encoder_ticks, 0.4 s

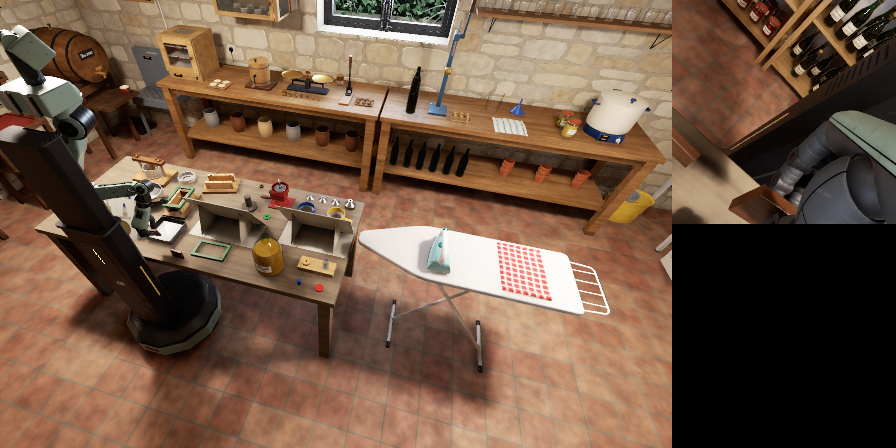R joints 72 -36 132 -22 -111 100, 52 -107 158, 22 16 -96, -98 1 -22, 7, tips 19 41 148, 31 66 150, 9 68 149, -14 52 68. Torso joints 806. Base. Camera -851 -1315 1447, 68 15 -72, 24 -97 3
2865,1637,3553,1799,787,3182,7,19,41,148,31,66,150,9,68,149,-14,52,68,806,0,0,2048

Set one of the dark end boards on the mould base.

2828,1722,3620,1740,774,2970,0,20,54,144,29,57,147,8,62,146,-14,52,68,807,0,0,2048
